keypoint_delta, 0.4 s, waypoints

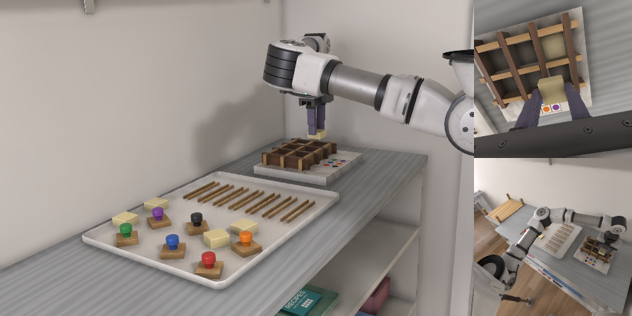R 201 334 1334, 0 100 0, 59 0 81, 37. Base. Camera 435, -2 29 96, 100 6 0

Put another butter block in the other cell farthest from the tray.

R505514516502500505496500499 B500500500
